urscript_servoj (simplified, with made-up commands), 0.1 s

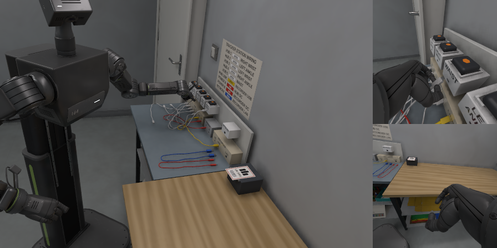R joints -53 41 45 131 95 -64 -9, 270 -316 181, -13 51 -85, 97 26 0, 14, tips 14 20 90, 14 58 91, 6 36 62, -8 34 55, -18 33 50. L joints -20 42 43 81 1 -66 121, 263 775 119, 50 43 -75, 70 -71 6, 3, tips 16 -28 90, 15 -48 92, 5 -39 53, -8 -37 46, -18 -36 42. Torso joints 781. Base. Camera 802 -715 843, -31 81 -49, 91 41 10
right: servoj([-0.9197, 0.7197, 0.7841, 2.2923, 1.6634, -1.1236, -0.1570])
right: rq_move(210)
right: set_thumb([0.014, 0.020, 0.090])
right: set_index([0.014, 0.058, 0.091])
right: set_middle([0.006, 0.036, 0.062])
right: set_ring([-0.008, 0.034, 0.055])
right: set_little([-0.018, 0.033, 0.050])
left: servoj([-0.3555, 0.7405, 0.7451, 1.4117, 0.0226, -1.1542, 2.1153])
left: rq_move(247)
left: set_thumb([0.016, -0.028, 0.090])
left: set_index([0.015, -0.048, 0.092])
left: set_middle([0.005, -0.039, 0.053])
left: set_ring([-0.008, -0.037, 0.046])
left: set_little([-0.018, -0.036, 0.042])
set_torso([0.781])
set_base([0.000, 0.000, 0.0000])

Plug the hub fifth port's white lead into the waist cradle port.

right: set_middle([0.006, 0.036, 0.061])
left: servoj([-0.4045, 0.7587, 0.7524, 1.3798, 0.1135, -1.0405, 2.0160])
left: rq_move(255)
left: set_thumb([0.017, -0.040, 0.083])
left: set_index([0.017, -0.038, 0.087])
left: set_middle([0.005, -0.038, 0.053])
left: set_ring([-0.009, -0.037, 0.047])
left: set_little([-0.019, -0.036, 0.042])
